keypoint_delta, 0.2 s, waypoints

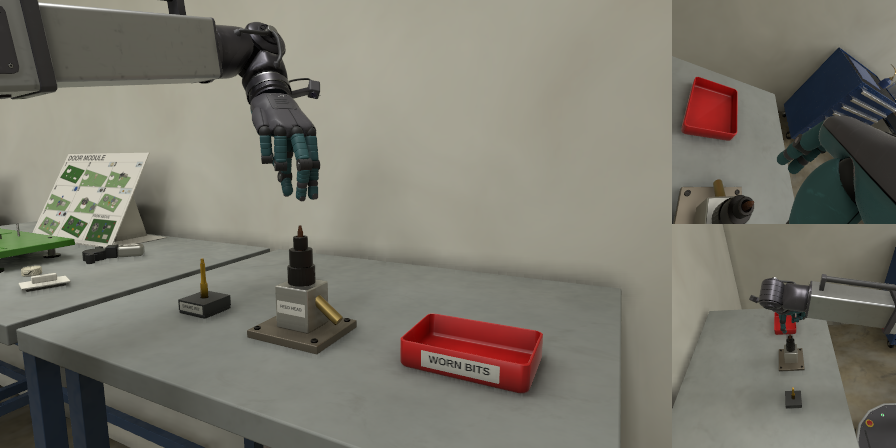R -56 52 658, 0 100 0, 43 0 -90, 61, tips 15 10 122, 24 86 123, 6 86 123, -8 31 78, -18 32 70. Base. Camera 264, 0 16 99, 100 2 0

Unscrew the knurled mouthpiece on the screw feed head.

R501523500510500496491500506t500505500i500497500m500495500r500500500l500500500 B500500500
